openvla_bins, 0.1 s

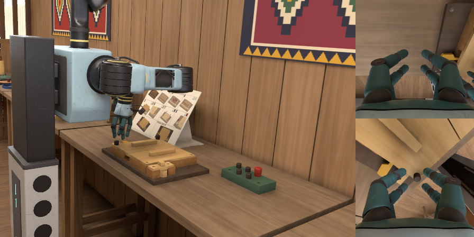R -238 66 1534, -14 97 19, -21 16 -96, 32, tips 19 -24 131, 19 24 131, -19 24 131, -19 -24 131. L -264 -13 1729, -6 97 22, 59 21 -78, 25, tips 18 20 131, 19 -21 131, -19 -21 131, -19 21 131. Base. Camera 1313, 6 -97 -22

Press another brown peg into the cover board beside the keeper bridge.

150 130 129 127 143 132 72 128 128 128 128 128 128 128 128 128 128 128 128 128 128 128 128 128 128 57 128 128 128 128 128 128 128 128 128 128 128 128 128 128 128
